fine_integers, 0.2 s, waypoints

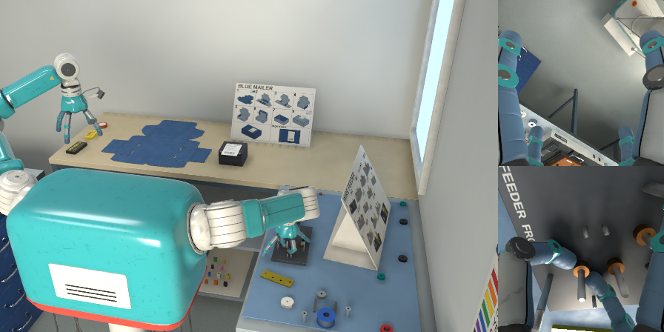R 536 -366 21, 0 0 -100, -79 -61 0, 18, tips 0 -15 110, 93 0 112, 0 16 111, -94 0 110. L 416 309 486, 0 0 -100, 0 -100 0, 126, tips 0 73 123, 73 0 123, 0 -73 123, -73 0 123. Base. Camera -881 -541 1175, 85 19 -49, 22 -98 0
53555,-36638,2075,28172,-13815,42,1752,0,-1536,11050,9279,0,11163,0,1557,11057,-9441,0,10952,41595,30887,48585,31401,-19,-41,12610,0,7271,12313,7279,0,12309,0,-7275,12310,-7277,0,12310,0,0,0

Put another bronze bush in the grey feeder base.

53520,-36642,2227,28172,-13817,24,1822,0,-1609,11084,9219,0,11121,0,1660,11064,-9373,0,10919,41605,30879,48583,31401,-19,-30,12610,0,7273,12311,7281,0,12308,0,-7278,12309,-7279,0,12308,0,-2,7
